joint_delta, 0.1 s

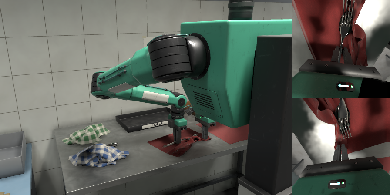R joints 69 46 -111 122 57 -69 1, 385 -184 19, -1 0 -100, 100 -10 -1, 4. L joints 71 13 -109 103 66 -73 1, 418 -32 24, 0 0 -100, -99 11 0, 16. Torso joints 781. Base. Camera -508 642 567, 85 -46 -27, -48 -87 -3

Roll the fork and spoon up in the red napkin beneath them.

R496498499495495503500503 L495499498495496504498507
